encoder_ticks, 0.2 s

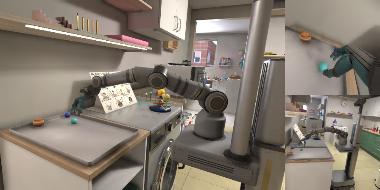R joints -27 63 -28 46 31 35 24, 712 195 66, 8 33 -94, 97 -24 0, 45, tips 12 11 104, 18 68 105, 3 68 105. Torso joints 524. Base. Camera -18 820 348, 46 -87 -18, -88 -48 5
1741,2766,1725,2571,2401,2441,2323,45,12,11,104,18,68,105,3,68,105,524,0,0,2048

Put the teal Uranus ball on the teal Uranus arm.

1744,2770,1727,2569,2403,2437,2322,45,12,10,104,18,68,105,4,68,105,524,0,0,2048
